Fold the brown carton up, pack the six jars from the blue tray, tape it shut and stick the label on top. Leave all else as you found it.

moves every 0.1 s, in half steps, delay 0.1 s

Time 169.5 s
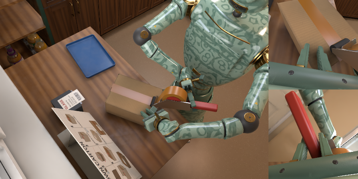C559 R587710351505480402456412516027e527692440 L533736358461563567586500551020e625685327

hold
R491500503
R489500505
R490500504
hold
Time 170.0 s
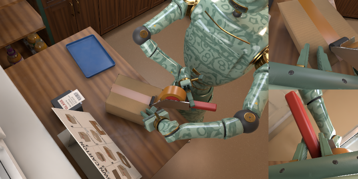C559 R586710352505480402456412516027e526692441 L533736358461563567586500551020e625685327

hold
R493500501
R490500504
R490500504
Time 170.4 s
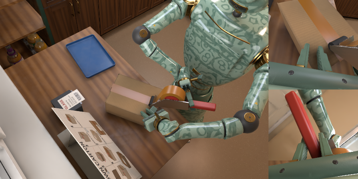C559 R585710352505480402456412516027e526692441 L533736358461563567586500551020e625685327

hold
hold
hold
R494484503498500489500
R490468504495500486500
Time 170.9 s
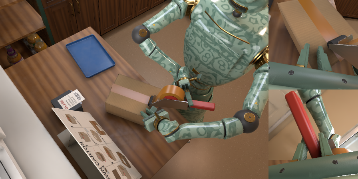C559 R584710352505480402456412516027e526692442 L533736358461563567586500551020e625685327

R490460504495500486500
R494464500496500490500
R510476496497500494504e505494490
R520490492497500497500e513502482
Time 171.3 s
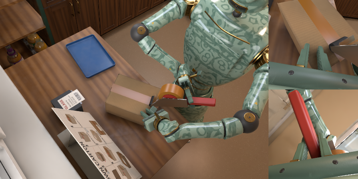C559 R583703353503477403449416518025e524690443 L533736358461563567586500551020e625685327

R517498495497500497504
hold
R500500500
hold
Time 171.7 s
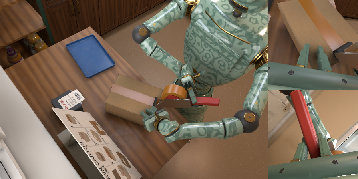C559 R586702352503476403448417519024e526690441 L533736358461563567586500551020e625685327

hold
hold
R514498495
R529498490
R537500487500500500500
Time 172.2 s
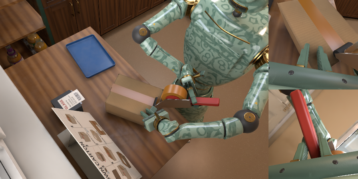C559 R588702351503476403448417519024e528692439 L533736358461563567586500551020e625685327

R536506488
R527518491501500504504
R517526495504500510500
R504532499504500510500
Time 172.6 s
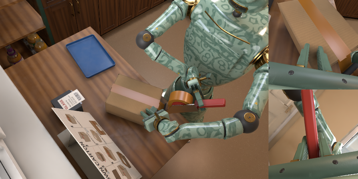C559 R594705349503477403449416518024e532695435 L533736358461563567586500551020e625685327

R496528501503500509500
R486518505
R477508508501500504500
R476502509
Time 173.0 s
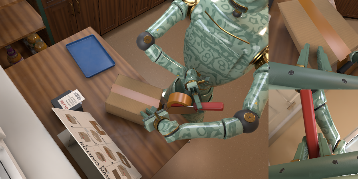C559 R593710349504478402452414517023e531696437 L533736358461563567586500551020e625685327

R481500506
R490498504e493490501
Re497492497
R497500500501500504500
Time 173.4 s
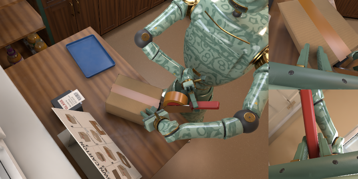C559 R590710351504478402452414517023e529695438 L533736358461563567586500551020e625685327

hold
R499498501501500504490
hold
R497500500
R497508500
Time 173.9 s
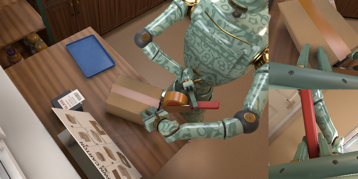C559 R589710350504478402452414517023e529695438 L533736357461563567586500551020e625685327

R497518500
R497522503
R499522501
R497514500
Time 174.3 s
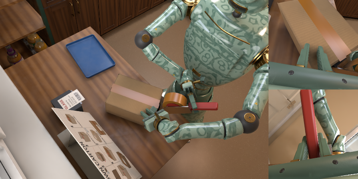C559 R589714351504478402452414517023e530697438 L533736358461563567586500551020e625685327

R497506500
hold
hold
R476478509495500489500
R456458517490500471500
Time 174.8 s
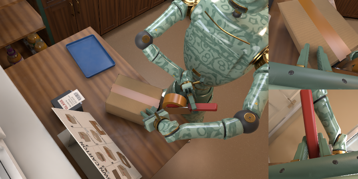C559 R589714351503478402451415517023e530698438 L533736358461563567586500551020e625685327

R447452520488500467500
R448456518488500470500e476498536
R451462518488500473500e479498533
R457468516491500476500e483500532
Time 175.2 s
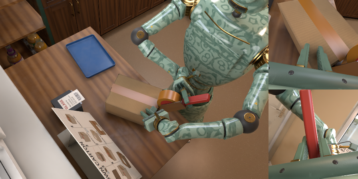C559 R578705354496469405430433525023e525699446 L533736358461563567586500551020e625685327

R473482509495500489500e491498520
R487492504e496496507
Re497494500
hold
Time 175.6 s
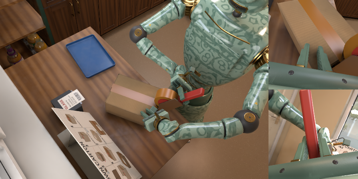C559 R574702356492465407423443528023e523700450 L533736358461563567586500551020e625685327

R500496500501500504500 L501506499
R513480493500500503500 L503486494
R522460488499500499500 L508462485
R506434495496500487500e500482489 L517448465
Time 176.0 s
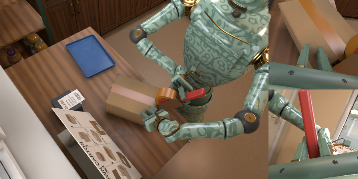C559 R575699355492465407423443528022e524700450 L533734357461564566586500551020e625685327

R480416508492500480490e486474508 L526452448
R461406514491500476490e478470521 L532460434
R447410514491502476490e478470526 L533468433
R414442502503516480500e478474532 L523478457
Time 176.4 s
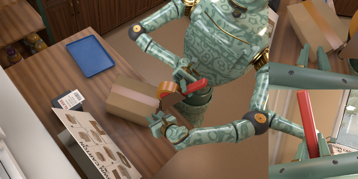C559 R570682356486462409415458530022e522696450 L538725345461564566586500551020e630679323

R377480492515530483500e479480533 L509492486
R356500495519538485500e481484535
R353504504519540485500e483484535
R357504514519542485500e486486532
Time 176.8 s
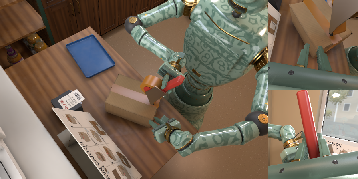C559 R540678356459476412418466547022e516691460 L540723341461564566586500551020e632677322

R358506524519542482500e488488531
R359508537518542481500e489490532
R360510547515544481500e489492532
R365514558512544478500e491494531
